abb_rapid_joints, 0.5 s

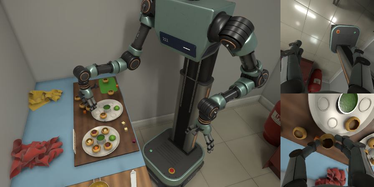R joints 18 8 83 8 -101 -101, 517 -292 82, 1 0 -100, -17 99 0, 36, tips 0 -27 145, 12 27 147, -12 27 147. L joints -43 13 130 10 -86 98, 189 270 43, 0 0 -100, 0 -100 0, 126, tips 0 75 145, 12 -74 147, -12 -74 147. Torso joints 808. Base. Camera 816 551 859, -50 -60 -63, -77 64 -1
T_ROB_R: MoveAbsJ [18.3,7.9,82.7,7.6,-100.5,-100.9], vmax, fine, tool0;
T_ROB_R: g_MoveTo 36.3;
T_ROB_R: Set_thumb [0.0,-26.9,145.4];
T_ROB_R: Set_index [11.5,26.5,146.8];
T_ROB_R: Set_middle [-11.5,26.5,146.7];
T_ROB_L: MoveAbsJ [-43.2,13.3,129.9,9.7,-86.0,98.5], vmax, fine, tool0;
T_ROB_L: g_MoveTo 126.1;
T_ROB_L: Set_thumb [0.0,75.1,145.4];
T_ROB_L: Set_index [11.5,-74.1,146.5];
T_ROB_L: Set_middle [-11.5,-74.1,146.5];
Set_torso [808.1];
Set_base [0.0,0.0,0.0];

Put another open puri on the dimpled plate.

T_ROB_R: MoveAbsJ [-2.6,12.0,107.3,12.5,-104.3,-95.3], vmax, fine, tool0;
T_ROB_R: g_MoveTo 21.4;
T_ROB_R: Set_thumb [0.0,-20.9,144.0];
T_ROB_R: Set_index [11.5,21.9,145.9];
T_ROB_R: Set_middle [-11.5,22.0,145.8];
T_ROB_L: MoveAbsJ [-43.1,13.3,129.9,9.6,-86.1,98.4], vmax, fine, tool0;
